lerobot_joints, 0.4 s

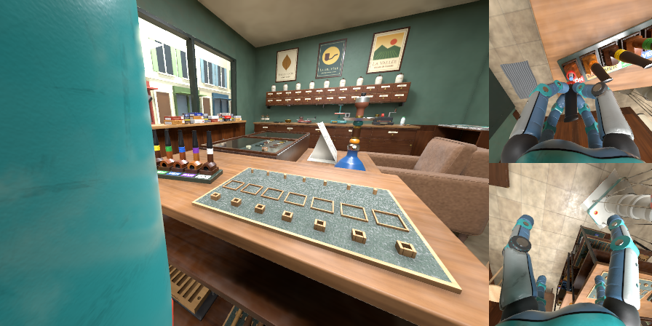R joints 89 83 -53 121 118 -105 -26, 341 -299 1128, 0 0 -100, 0 100 0, 126, tips 0 -73 123, 72 0 123, 0 72 123, -72 0 123. L joints 89 127 -114 53 -64 85 -87, 86 835 1018, 1 0 -100, 91 -42 1, 14, tips 0 14 123, 13 0 123, 0 -14 123, -14 0 123. Torso joints 426. Base. Head 58 16. Camera 126 80 1065, 50 82 -28, 85 -53 0
{"right_j1.pos": 89.5, "right_j2.pos": 83.4, "right_j3.pos": -52.6, "right_j4.pos": 121.3, "right_j5.pos": 118.3, "right_j6.pos": -104.7, "right_j7.pos": -26.1, "right_grip.pos": 100, "right_thumb_x.pos": 0.0, "right_thumb_y.pos": -72.6, "right_thumb_z.pos": 123.2, "right_index_x.pos": 72.4, "right_index_y.pos": 0.0, "right_index_z.pos": 123.3, "right_middle_x.pos": 0.0, "right_middle_y.pos": 72.4, "right_middle_z.pos": 123.3, "right_ring_x.pos": -72.4, "right_ring_y.pos": 0.0, "right_ring_z.pos": 123.3, "left_j1.pos": 89.1, "left_j2.pos": 126.9, "left_j3.pos": -113.7, "left_j4.pos": 52.6, "left_j5.pos": -63.6, "left_j6.pos": 84.7, "left_j7.pos": -86.8, "left_grip.pos": 11, "left_thumb_x.pos": 0.0, "left_thumb_y.pos": 13.7, "left_thumb_z.pos": 122.8, "left_index_x.pos": 12.6, "left_index_y.pos": 0.0, "left_index_z.pos": 122.9, "left_middle_x.pos": 0.0, "left_middle_y.pos": -13.7, "left_middle_z.pos": 123.3, "left_ring_x.pos": -14.3, "left_ring_y.pos": 0.0, "left_ring_z.pos": 122.6, "t1.pos": 425.8, "forward.pos": 0.0, "left.pos": 0.0, "turn_left.pos": 0.0, "pan.pos": 58.3, "tilt.pos": 16.5}

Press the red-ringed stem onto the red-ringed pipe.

{"right_j1.pos": 89.5, "right_j2.pos": 83.4, "right_j3.pos": -52.6, "right_j4.pos": 121.3, "right_j5.pos": 118.3, "right_j6.pos": -104.7, "right_j7.pos": -26.1, "right_grip.pos": 100, "right_thumb_x.pos": 0.0, "right_thumb_y.pos": -72.5, "right_thumb_z.pos": 123.2, "right_index_x.pos": 72.3, "right_index_y.pos": 0.0, "right_index_z.pos": 123.3, "right_middle_x.pos": 0.0, "right_middle_y.pos": 72.3, "right_middle_z.pos": 123.3, "right_ring_x.pos": -72.3, "right_ring_y.pos": 0.0, "right_ring_z.pos": 123.3, "left_j1.pos": 90.0, "left_j2.pos": 127.1, "left_j3.pos": -118.4, "left_j4.pos": 54.6, "left_j5.pos": -61.5, "left_j6.pos": 80.9, "left_j7.pos": -88.1, "left_grip.pos": 0, "left_thumb_x.pos": 0.0, "left_thumb_y.pos": 3.3, "left_thumb_z.pos": 117.5, "left_index_x.pos": -1.4, "left_index_y.pos": 1.0, "left_index_z.pos": 114.9, "left_middle_x.pos": -1.0, "left_middle_y.pos": 1.3, "left_middle_z.pos": 115.3, "left_ring_x.pos": -0.3, "left_ring_y.pos": 1.0, "left_ring_z.pos": 115.6, "t1.pos": 425.7, "forward.pos": 0.0, "left.pos": 0.1, "turn_left.pos": 0.0, "pan.pos": 58.3, "tilt.pos": 16.5}
